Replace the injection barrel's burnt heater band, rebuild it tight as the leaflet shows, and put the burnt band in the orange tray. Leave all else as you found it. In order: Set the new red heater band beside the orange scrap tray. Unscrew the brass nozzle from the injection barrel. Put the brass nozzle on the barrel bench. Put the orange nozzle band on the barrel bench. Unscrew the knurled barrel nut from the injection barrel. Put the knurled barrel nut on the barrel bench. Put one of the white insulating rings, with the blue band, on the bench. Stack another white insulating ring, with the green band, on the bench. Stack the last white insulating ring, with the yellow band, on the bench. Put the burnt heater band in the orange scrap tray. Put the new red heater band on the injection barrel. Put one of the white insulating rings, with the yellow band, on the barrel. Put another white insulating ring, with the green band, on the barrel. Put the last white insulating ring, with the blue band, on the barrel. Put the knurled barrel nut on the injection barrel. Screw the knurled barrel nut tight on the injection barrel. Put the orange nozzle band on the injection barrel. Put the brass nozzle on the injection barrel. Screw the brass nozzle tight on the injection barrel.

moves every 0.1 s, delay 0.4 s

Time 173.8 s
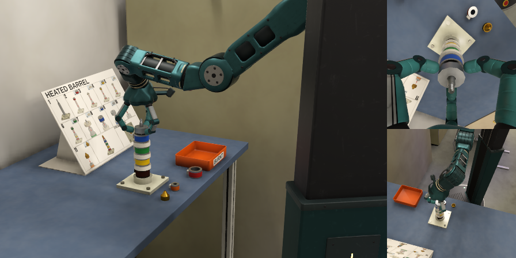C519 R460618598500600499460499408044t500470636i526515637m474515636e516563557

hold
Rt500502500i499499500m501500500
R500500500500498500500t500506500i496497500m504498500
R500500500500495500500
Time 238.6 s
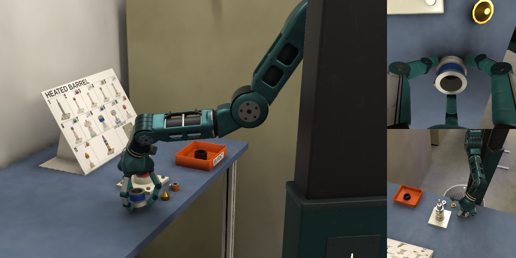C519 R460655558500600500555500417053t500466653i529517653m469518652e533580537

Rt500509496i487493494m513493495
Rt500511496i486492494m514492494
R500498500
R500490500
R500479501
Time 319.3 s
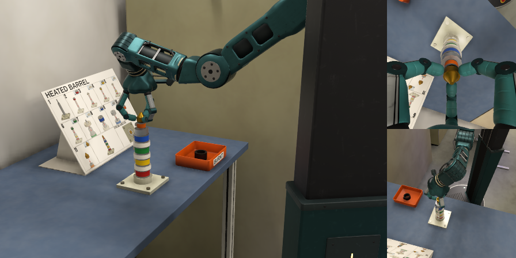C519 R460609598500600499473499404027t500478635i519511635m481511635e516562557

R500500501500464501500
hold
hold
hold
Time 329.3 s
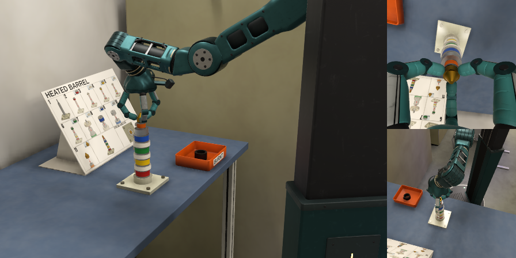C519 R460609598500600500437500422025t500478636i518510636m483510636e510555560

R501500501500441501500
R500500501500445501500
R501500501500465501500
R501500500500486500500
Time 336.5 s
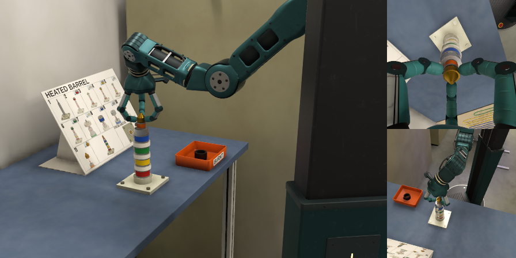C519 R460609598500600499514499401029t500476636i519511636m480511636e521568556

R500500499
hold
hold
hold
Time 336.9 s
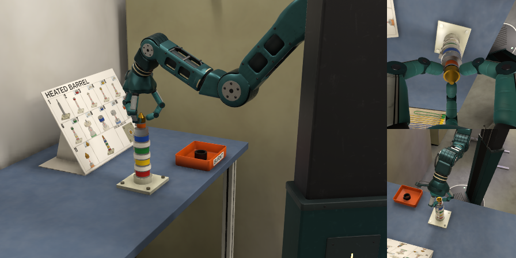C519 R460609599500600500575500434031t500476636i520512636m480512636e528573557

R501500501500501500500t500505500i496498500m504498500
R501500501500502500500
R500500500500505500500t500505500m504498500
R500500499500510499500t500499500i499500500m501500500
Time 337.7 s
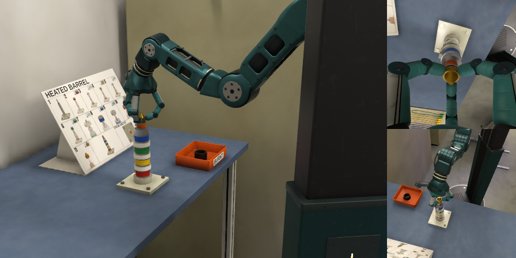C519 R460609599500600500574500433024t500480637i517510636m482510637e529573557

R499499500500559500500t500507496m509495494
R499499500501559500500i491494494m510494493
R499499500500559499500
R500499501500555499500
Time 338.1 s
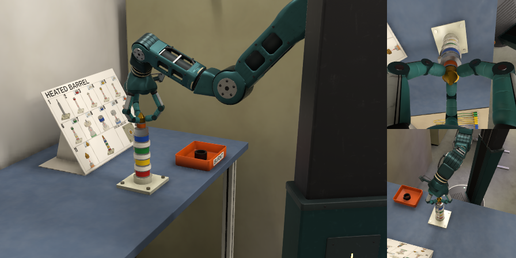C519 R461609598500600499529499404021t500480636i516509635m484509636e523570556

R500499501500536499500
hold
R501499501500503500500
hold
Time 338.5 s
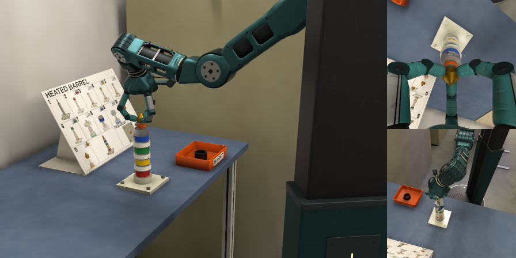C519 R460609598499600500448499414021t500481636i516509635m484509636e512558558

hold
R501499501499498500500t500505497i493496496m507495495
R501499501499497500500t500502499i498498499m503498499
R501499501500495501500t500499500i501500500m499500500
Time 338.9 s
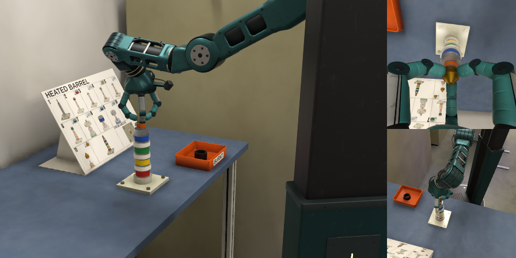C519 R460609598500600500424500435021t500481636i516509635m484509636e508551561

R500499501500491501500t500498500m499501500
R500500500500473500500t500498500i501501500m498501500
R500500500500454500500t500497499i501501499m498501499
R501501499500443500500t500498500i501501499
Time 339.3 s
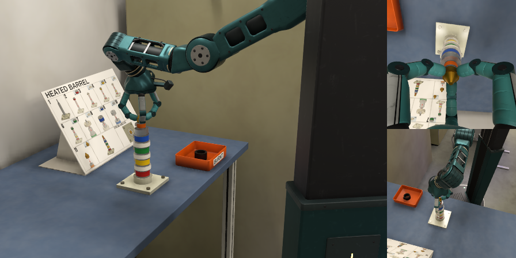C519 R460609598500600500425500434021t500481636i516509635m484509636e508551561

R501500499500441500500
R501500500500441500500
R501500501500441500500
R501500501500441500500i501501501m499501501
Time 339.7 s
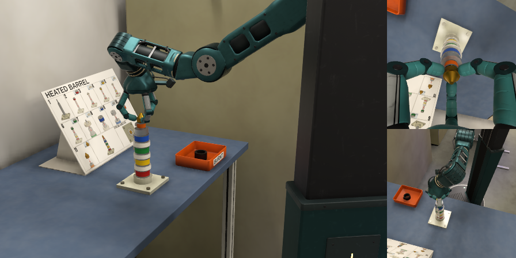C519 R460609598500600500453499412026t500478636i518510636m482511636e513559558

R501500500500445501500
R500500501500465501500
R500501501500486501500
R500500500
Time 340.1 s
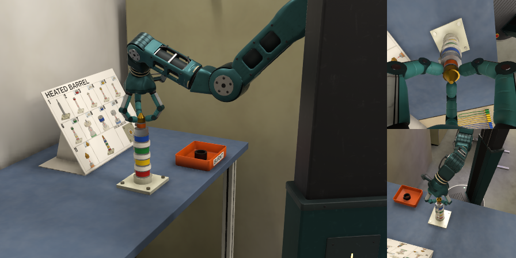C519 R460609598501600499534499406029t500477636i519511635m481511635e524570556

R501500499500500500500
hold
Rt500503501i498499501m502499501
R500500500500501500500t500505501i496498501m504498501
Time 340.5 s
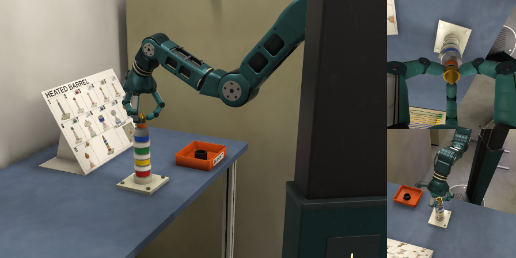C519 R460609599500600500577500436030t500477636i520511636m480512636e529573558

R500500500500503500500t500505500m504498500
R500500500500505500500t500500499i499500499m501499499
R501500500500509500500t500502497i496498496m504498496
R501500499500527500500t500506495i491495493m509495493
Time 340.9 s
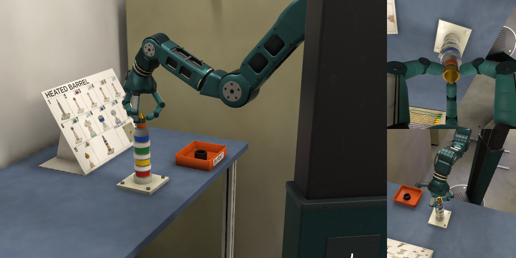C519 R460609598500600500577500436029t500477636i520511636m480512636e529573558

R500500499500546500500t500507496
R500499499500557500500t500505498i494496497m507496496
R500499500500559500500t500506497i493496495m508495495
R499499500500559499500t500507496i492495494m509495494
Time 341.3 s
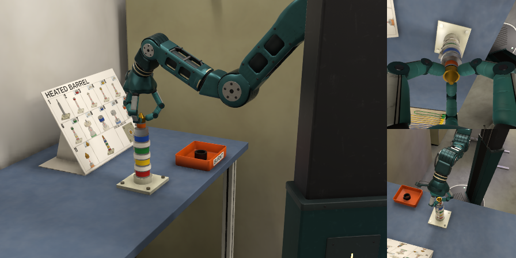C519 R460609598500600500572500430024t500480636i517510636m483510636e528573557

R499499500500559499500i491495494m510494494
R499499500500559499500
R500499500500556500500
R500499501500536499500
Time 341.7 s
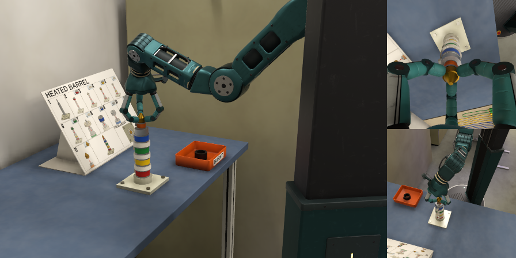C519 R460609598499600499508499400021t500481635i516509635m484509635e521568556

R501499501500515499500
hold
hold
R501499501500498500500t500504497i494496496m506496496
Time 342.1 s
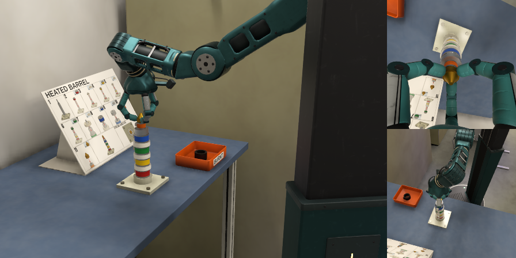C519 R460609598499600500433499426021t500481635i516509635m484509635e510554560

R500499501500497500500t500501499i498499499m502499499
R500499500500495500500t500499500i501500500m499500500
R500499500500491500500t500499500
R500500500499473500500t500498500i501501500m499501500
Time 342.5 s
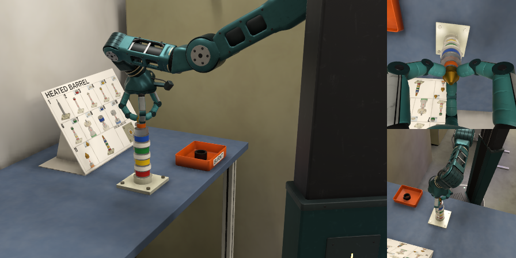C519 R460609598500600500424500435021t500481635i516509635m484509635e508551561

R500500500499454500500t500497500i502501500m498501500
R501500499500443500500
R501500499501441500500t500499500
R502500500500441500500
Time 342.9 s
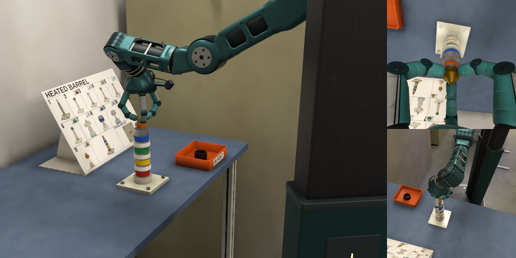C519 R460609598500600500429500430024t500479636i517510636m482510636e509553560

R501500501500441500500
R501501501500441501500i501501500m499501500
R501501501500445501500
R501500501500464501500t500500501
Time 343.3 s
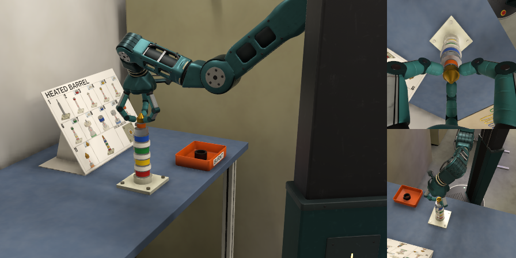C519 R460609598500600500493500400028t500477636i519511636m481511636e518565556

hold
hold
hold
hold
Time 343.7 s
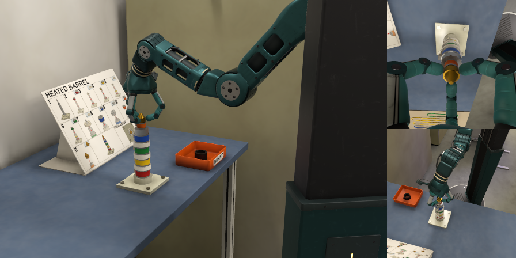C519 R460609598500600500568500427030t500477636i520511636m480512636e528573557

R500500500500501500500t500503500i498499500m502499500
R500500500500502500500t500505500i496498500m504498500
R500500500500504500500t500505500i496498501
R500500500500510499500t500499500i496498501m504498501
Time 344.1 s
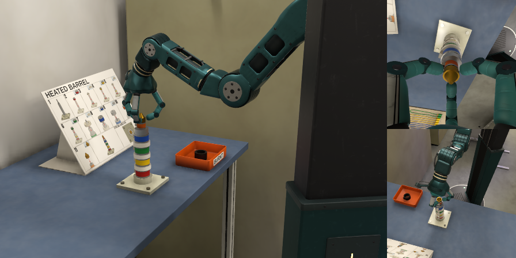C519 R460609598500600500577500436030t500477637i520512636m480512636e529573558

R501500499500528499500t500501498i498499498m502499498
R501501499500546500500t500505496i494497495m506496495
R500501499500556500500t500509495i490494492m510494492
R499500500500559500500m510494493
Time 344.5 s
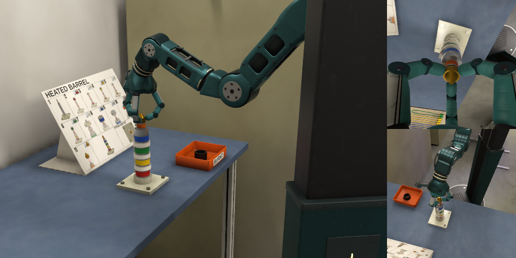C519 R460609599500600500575500434024t500480637i517510636m482510636e529573557

R499499500500559500500
R499499500500559500500
R499499500500559499500
R500499501500556499500m510494493
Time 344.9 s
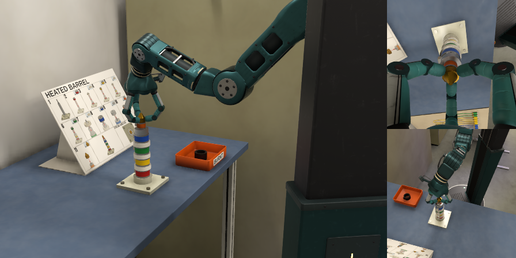C519 R461609598500600499529499404021t500480635i516509635m483510635e524570556

R500499501500536499500
R501499501500515499500
hold
hold
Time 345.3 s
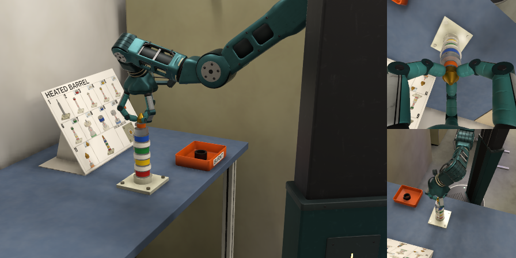C519 R460610598499600500449499414021t500481636i516509635m484510635e513558558

R500499501499498500500t500506497i493496496m508495495
R500499501499497501500t500502499i498498499m503498499
R500499501500495501500t500499500i501500500m499500500
R500499501500491500500t500498500m499501500
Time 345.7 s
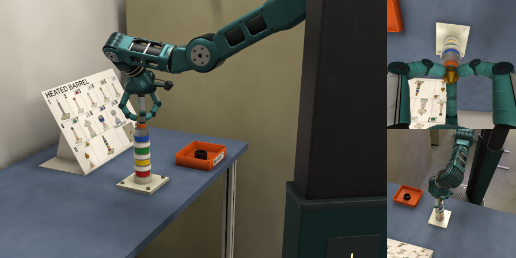C519 R460609598500600501424501435021t500481636i516509635m483510635e508551561

R500500500500473500500t500498500i501501500m498501500
R500501500499454500500t500498499i502501499m498501499
R501501499500443500500t500498500
R501499500500441500500
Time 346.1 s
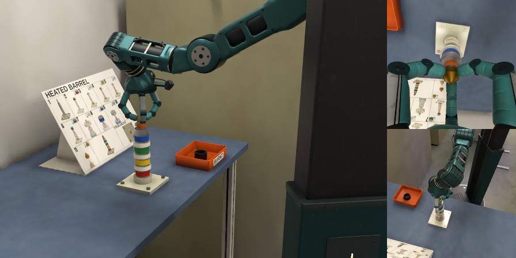C519 R460609598500600500426500433023t500480636i517510636m483510636e508552561

R502500500500441500500
R501500500500441500500
R501501500500441501500i501501501m499500501
R500500501500445501500
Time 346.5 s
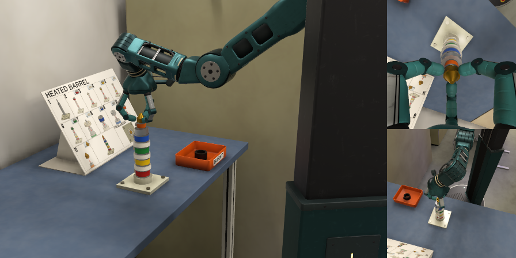C519 R460609598500600499472499404028t500477636i519511635m481511635e516562557

R501500501500464501500
hold
hold
R500500500500500500500
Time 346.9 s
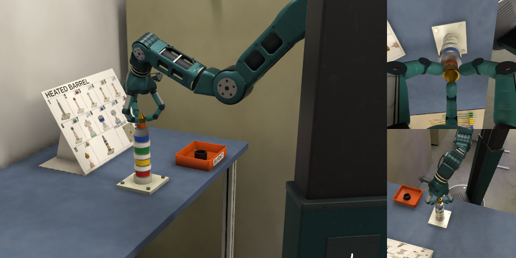C519 R460609598501600499553499415029t500477636i519511635m480511635e526571556

hold
hold
R500500500500502500500t500503500i498499500m502499500
R500500500500503500500t500505500i496498500m504498500
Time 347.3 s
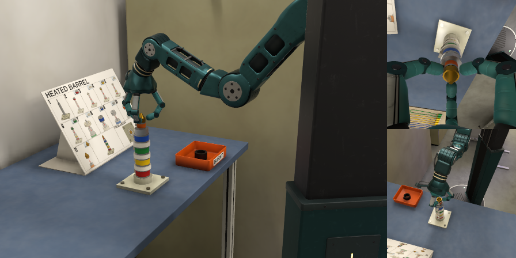C519 R460609598500600500577500436030t500477636i520512636m480512636e529573558

R500500500500504500500
R500500500500509500500t500499500i496498500m504498500
R501500499500527500500t500502498i497498498m503498498
R501500499500546500500t500506496i493496495m507496495
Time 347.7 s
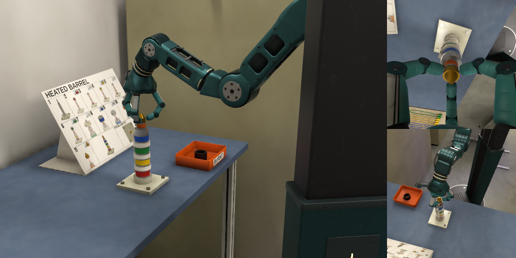C519 R460609598500600500576500435029t500477636i520511636m480511636e529573557

R500500500500557500500t500509495i490494492m511494492
R499500500500559499500
R499500500500559499500i491495494
R499499500500559500500t500507496m510494493
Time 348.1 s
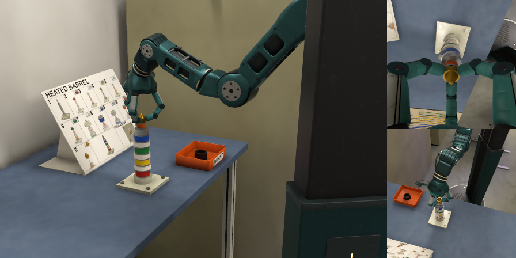C519 R461609598500600500564500423023t500479636i517510636m483510636e528573557

R499499500500559500500
R500499501500555499500
R500499501500536499500
R501499501500515500500
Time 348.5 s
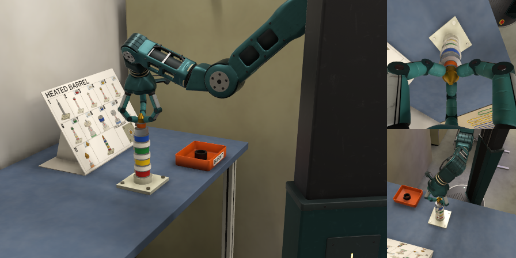C519 R461609598500600499488499401021t500481635i516509635m484509635e518565556

hold
hold
R500499501499498500500t500505497i493496496m508495495
R500499501500497500500t500502499i498499499m503498499
